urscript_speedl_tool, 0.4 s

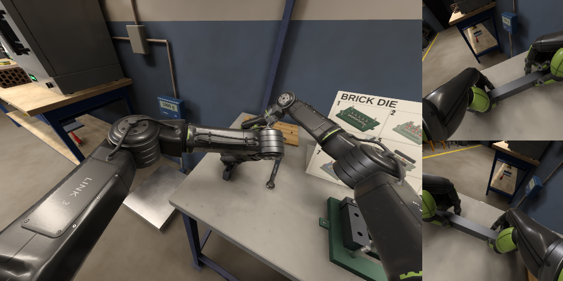R 147 408 491, -17 94 -30, -86 0 52, 6, tips 15 32 124, 15 62 125, 6 44 70, -10 40 62, -21 39 56. L 89 410 397, 17 94 29, 86 0 -51, 6, tips 15 -31 124, 15 -61 125, 7 -44 67, -10 -40 59, -21 -40 53. Base. Camera 445, 0 62 78, 100 0 0

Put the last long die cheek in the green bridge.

speedl(in_tool([0.006, 0.000, -0.016, 0.00, 0.00, 0.00]), a=5) # right
rq_move(255) # right
set_thumb([0.000, 0.000, 0.000]) # right
set_index([0.000, 0.000, 0.000]) # right
set_middle([0.000, 0.000, -0.009]) # right
set_ring([0.000, 0.002, -0.008]) # right
set_little([-0.001, 0.000, -0.007]) # right
speedl(in_tool([0.008, 0.000, -0.017, 0.00, 0.00, 0.00]), a=5) # left
rq_move(255) # left
set_thumb([0.000, 0.000, 0.000]) # left
set_index([0.000, 0.000, 0.000]) # left
set_middle([0.000, 0.000, -0.006]) # left
set_ring([0.000, -0.002, -0.003]) # left
set_little([0.000, -0.001, -0.002]) # left
set_base([0.000, 0.000, 0.000])
